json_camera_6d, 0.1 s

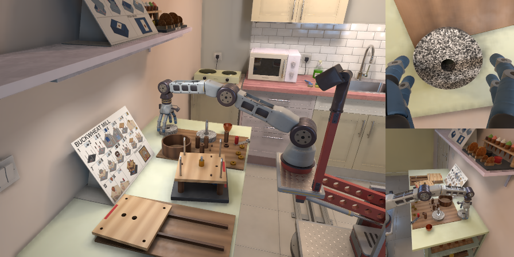R -159 -19 1662, -1 90 43, -44 38 -81, 126, tips 19 -71 147, 18 71 147, -18 71 147, -18 -71 147. Base. Camera 746, 1 -90 -43
{"arm": {"position": [-0.159, -0.019, 1.662], "rotation": [0.896, 0.203, -0.396, -0.444, 0.380, -0.811], "gripper": 0.126, "thumb": [0.019, -0.071, 0.147], "index": [0.018, 0.071, 0.147], "middle": [-0.018, 0.071, 0.147], "ring": [-0.018, -0.071, 0.147]}, "base": [0.000, 0.000, 0.000]}

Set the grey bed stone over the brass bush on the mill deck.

{"arm": {"position": [-0.158, -0.015, 1.664], "rotation": [0.896, 0.203, -0.395, -0.444, 0.380, -0.811], "gripper": 0.126, "thumb": [0.019, -0.071, 0.147], "index": [0.018, 0.070, 0.147], "middle": [-0.018, 0.070, 0.147], "ring": [-0.018, -0.070, 0.147]}, "base": [0.000, 0.000, 0.000]}
